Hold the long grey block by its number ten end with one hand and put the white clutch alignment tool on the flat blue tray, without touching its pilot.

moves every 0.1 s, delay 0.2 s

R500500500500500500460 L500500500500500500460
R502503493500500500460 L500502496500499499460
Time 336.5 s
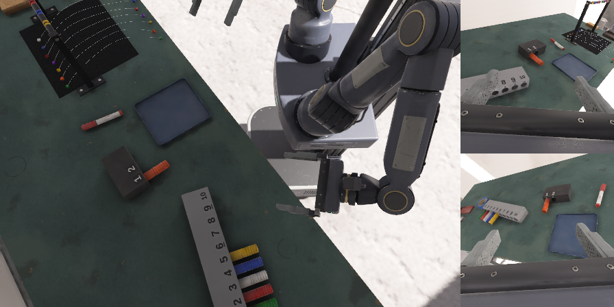C570 R484668407461543419422531554110e571617491 L528679302408533521519491598110e587612352

R505508481500500500460 L500507489500498498460
R508514467 L500512481500497496460
R509518456500500500460 L499516475499495494460
R510520454500500500460 L499517472499494492460
R510519458500500500460 L499517474499493492466
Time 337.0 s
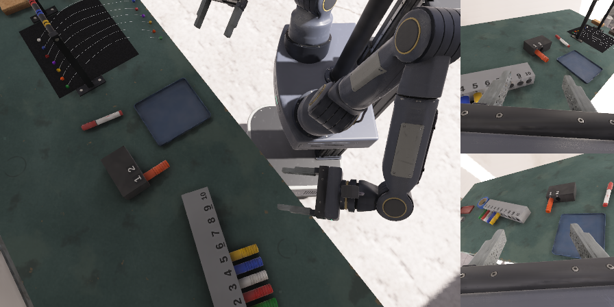C570 R486672397461543419422532554086e568616489 L528683297409537518515490598067e584612348

R509518461500501500460 L499516475499493492500
R508517464502503500460 L499515478499494492500
R507517468504505499464e489494466 L500513481499495493500
R507517469505505498500e501492455 L500512482499494493500
R507517467506506498500e512493443 L500513481499493493500
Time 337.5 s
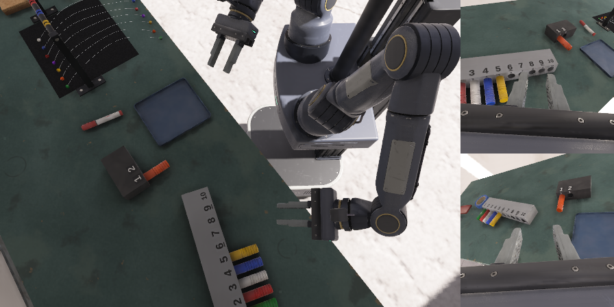C570 R491682376459545421424531557037e554613477 L527691284413549508503490599026e579613340

R505517466507508499500e520496438 L499513481499494493500
R506519462508509499500e527502431 L499515480500494492500
R507522458509511498500e530509428 L499517478499493491500
R507525456510512498500e525515431 L498518476499492490500
R506527455511513497500 L497519475499491490500
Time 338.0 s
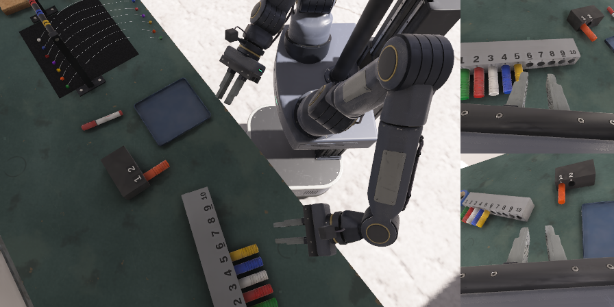C570 R493692357451556433433525570023e560611448 L526699273420560498491491599026e575613335

R504527456511513497500 L497521474499491490500
R504528457510512497500e490523450 L496522475499492490500
R504529457510512498500e485528451 L495523475499492490500
R502531456510512498500e479533451 L493525475498492490500
R500532459509510497500 L492524478498493492500
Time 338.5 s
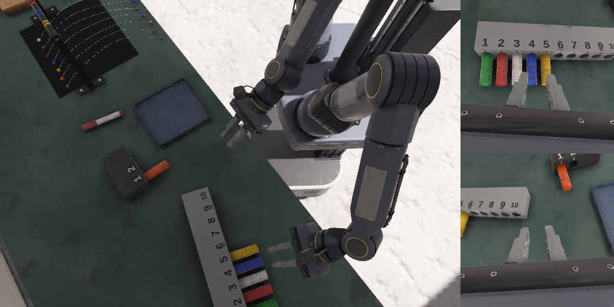C570 R496706334442569457451513586023e565621418 L525710260433573487476496597026e570615328

R496532464508508498500e477540459 L491521483499496495500
R493530471506507498500e477540465 L491518488500498497500
R490525480503504499500e482532475 L492515493
R491517489501502500500e488522484 L494510497
R496507496e495510493 L498504500
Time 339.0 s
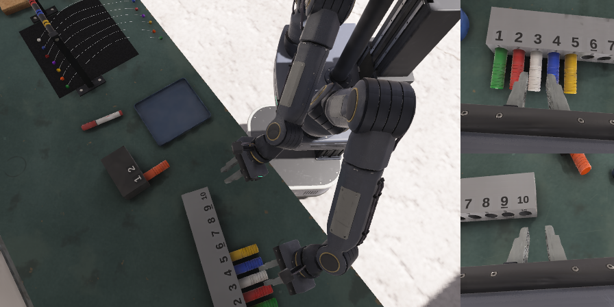C570 R495723315440577478466501594023e554639395 L520722250443580481468500595026e561620319

Re499503498
hold
R500499501
hold
hold
R501498502 L501498502
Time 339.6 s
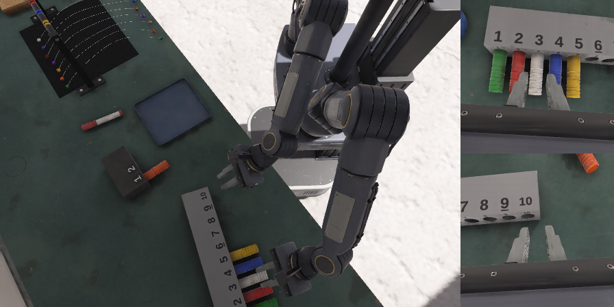C570 R493726313439576479467500594023e551645391 L519724249443580481468500595026e559621316

hold
hold
hold
R495507499 L498503500
R489515496 L495507499499499500500
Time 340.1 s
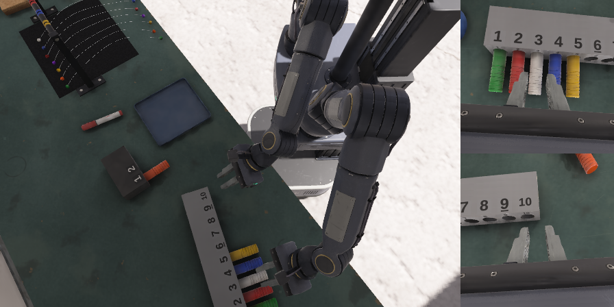C570 R492726313439576479467500594023e551644392 L519724249443580481468500595026e559621317

R484520495 L493510498
R485519495500500500500 L493509499
R486518496 L494508499
R489514496500500500500 L495507499
R491511498 L497506499
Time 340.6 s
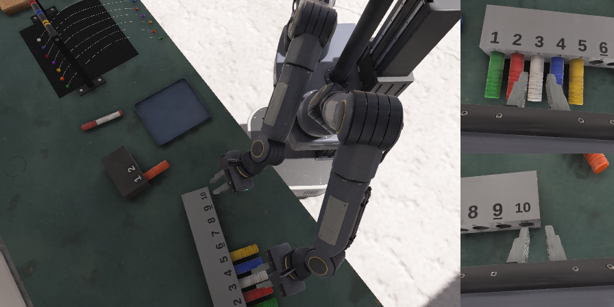C570 R486734311439577479467500595023e547651388 L516728248443580480467500594026e557623314

R494508499 L497504500
R497503499
hold
R501499501 L501499501
hold
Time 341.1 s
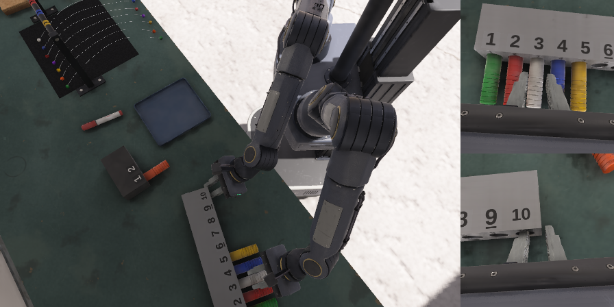C570 R482739309439577479467500594023e543656386 L514731248443580480467500594026e555625312

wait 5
R502499501500500500497
hold
hold
hold
R500499502500500500497
hold
R501499501500500500497
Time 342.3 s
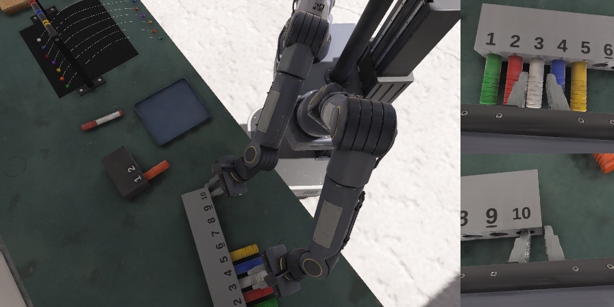C570 R483739309439577479467500595020e543656386 L514731248443580480467501594026e555625312

hold
R501499501500500500497
hold
R501499501499500500497
R501499501499500500497
L499502500
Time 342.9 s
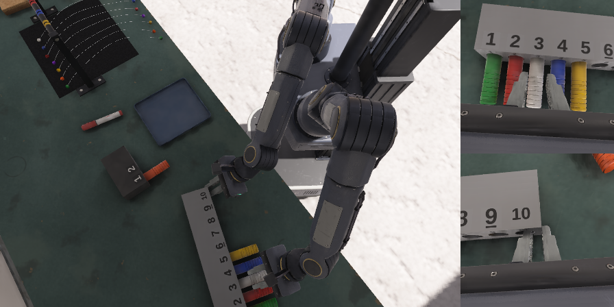C570 R482739309440577479467499594013e543656386 L514731248443580480467501594026e555625312

R501499501500500500497 L495508498500501500500
R501499501500500500497 L491513497
R501499501500500500497 L490514497
R501499501500500500497 L492511498500500501500
R501499501500500500497 L494508498
